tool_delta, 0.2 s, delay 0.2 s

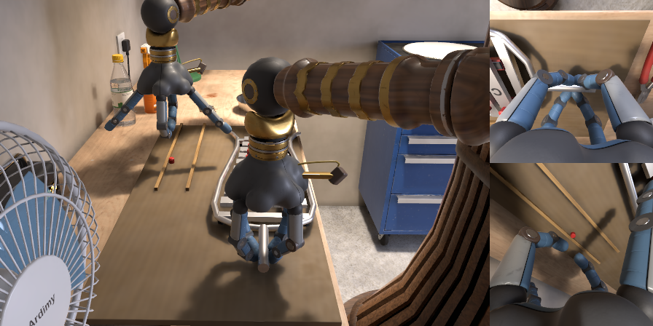R -184 410 993, 0 100 0, -2 0 -100, 23, tips 0 -21 163, 142 0 161, 0 21 163, -146 0 158. L 35 457 594, -1 100 -1, 70 0 -72, 15, tips 0 18 176, 11 8 173, -7 -17 175, -18 -7 176. Base. Camera 499, 0 44 90, 100 0 0

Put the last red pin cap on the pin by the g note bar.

R500500500500500500501t500500500i504500496m500500500r499500500 L495506507501501500485t500477483i473492478m508534475r535507473 B500500500
